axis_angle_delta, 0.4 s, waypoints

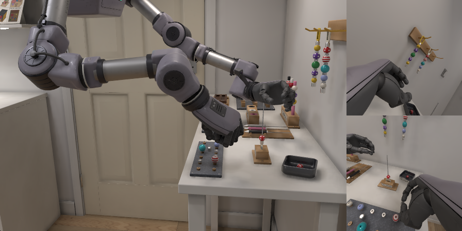R 469 -381 74, -2 43 -90, 99 -10 -7, 0, tips 16 35 109, 21 54 110, 5 43 69, -12 41 61, -27 39 56. L 619 -186 142, 0 -98 -19, -95 6 -29, 21, tips 15 -29 125, 22 -65 126, 5 -65 125, -12 -65 122, -32 -65 109. Base. Camera 481 -1140 338, -17 95 -25, 99 17 -2

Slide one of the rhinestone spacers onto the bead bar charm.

right position: 6.8 7.6 9.1; rotation: 0.04 0.02 -1.00 8.5; thumb: 0.1 0.2 -0.1; index: 0.0 -0.3 -0.1; middle: 0.0 0.0 0.0; ring: 0.0 0.0 0.0; little: 0.0 0.0 0.0
left position: 0.0 0.0 0.0; gripper: 2.0; thumb: 0.0 -0.1 0.0; index: 0.0 0.0 0.0; middle: 0.0 0.0 0.0; ring: 0.0 0.0 0.0; little: 0.0 0.0 0.0
base: 0.0 0.0 0.0
